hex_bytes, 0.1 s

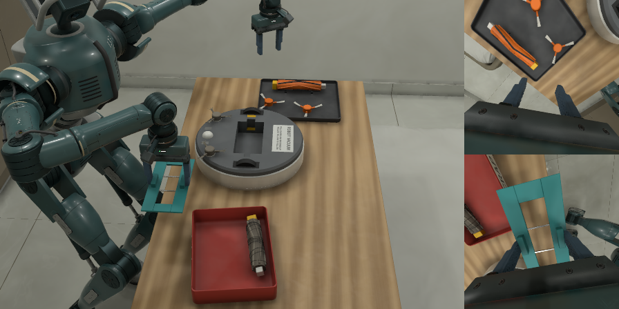R -181 899 1051, 0 100 0, -100 0 9, 83. L 99 866 1667, -1 100 0, -90 -1 -43, 58. Base. Camera 1036, -2 62 79, 100 3 0

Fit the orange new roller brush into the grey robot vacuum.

80080080080080080056380080080080080080079E7EB830804
